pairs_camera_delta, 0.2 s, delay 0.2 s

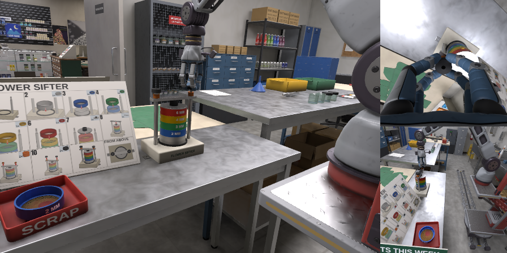R 4 -151 931, -5 95 30, -38 26 -89, 8, tips 19 -12 145, 18 12 145, -18 11 145, -18 -11 145. Base. Camera 382, 6 -95 -29

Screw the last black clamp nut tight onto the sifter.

position x=+0 y=+0 z=+0 rotation rx=-3.3 ry=+53.6 rz=+16.9 grip=-8 thumb thumb_x=+0 thumb_y=+7 thumb_z=-3 index index_x=+0 index_y=-11 index_z=-5 middle middle_x=+0 middle_y=-11 middle_z=-4 ring ring_x=+0 ring_y=+11 ring_z=-5 | base forward=+0 left=+0 turn_left=+0.0
